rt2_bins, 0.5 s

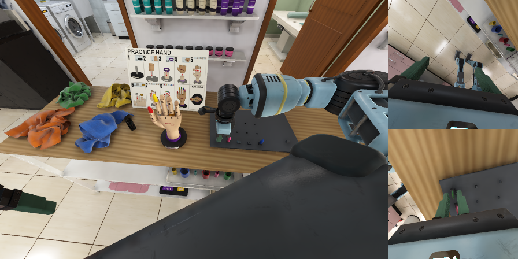R 442 -268 844, 0 0 -100, 88 -48 0, 18. L 327 263 1032, 0 0 -100, 0 -100 0, 110. Base. Head -24 51. Camera 180 -31 1312, 57 -26 -78, -41 -91 0

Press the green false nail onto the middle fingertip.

0 128 128 128 128 128 128 254 128 128 128 128 128 128 0 128 128 128 128 128
